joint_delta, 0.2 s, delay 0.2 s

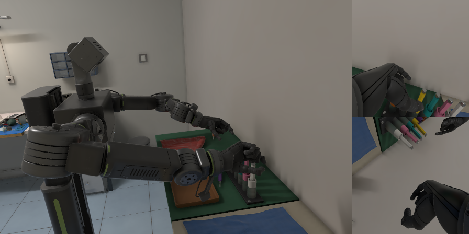R joints 8 109 -24 111 -52 -22 68, 560 -483 242, 84 -54 -4, 54 84 2, 13, tips 14 22 91, 14 57 92, 6 37 63, -8 34 55, -18 33 50. L joints 81 12 -83 101 21 -74 141, 577 -131 176, 41 -73 -55, -88 -47 -3, 38, tips 13 -4 105, 13 -73 105, 5 -37 62, -8 -34 55, -18 -33 50. Torso joints 662. Base. Camera 288 -980 564, 11 94 -32, 99 -14 -7

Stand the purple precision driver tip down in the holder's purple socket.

R501502500500501502501499t500500500i500500500m500500500r500500500l500500500 L588487427440707567195477t500484500i500512500m500500500r500500500l500500500 T498
